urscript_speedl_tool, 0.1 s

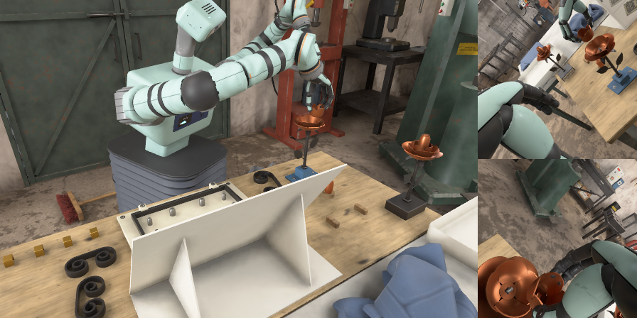R 233 319 940, -1 100 0, 86 1 52, 36, tips 13 14 104, 18 62 105, 3 62 105. L 242 244 1226, 0 100 0, -51 0 86, 77, tips 13 6 104, 18 -84 105, 3 -84 105. Base. Camera 576, 0 47 88, 100 -1 0

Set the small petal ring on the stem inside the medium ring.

speedl(in_tool([0.000, 0.000, 0.000, 0.02, 0.04, -0.02]), a=5) # right
rq_move(189) # right
set_thumb([0.000, 0.000, 0.000]) # right
set_index([0.000, 0.000, 0.000]) # right
set_middle([0.000, 0.000, 0.000]) # right
speedl(in_tool([0.005, 0.000, -0.002, 0.00, 0.00, 0.00]), a=5) # left
rq_move(9) # left
set_thumb([0.000, 0.000, 0.000]) # left
set_index([0.000, 0.000, 0.000]) # left
set_middle([0.000, 0.000, 0.000]) # left
set_base([0.000, 0.000, 0.00])
